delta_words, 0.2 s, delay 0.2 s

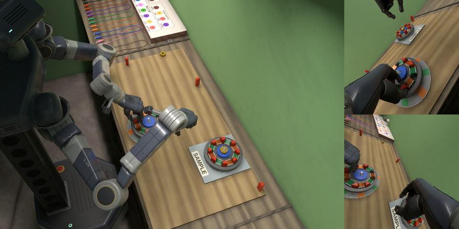R 37 1013 724, -1 100 1, 42 0 91, 12, tips 15 28 124, 15 67 125, 7 43 74, -10 40 66, -21 39 60. L -154 1140 866, 2 100 1, -100 2 3, 5, tips 15 -33 125, 16 -60 125, 7 -45 63, -10 -42 56, -22 -41 51. Base. Camera 2011, 0 79 62, 100 0 0

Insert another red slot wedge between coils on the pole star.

R right 0 close 1t500500500i500500500m500500500r500500500l500500499 L right 5 up 21 away 5 tipaway 0 open 9t500506500i499493500m500501503r500501504l500501503 B500500500
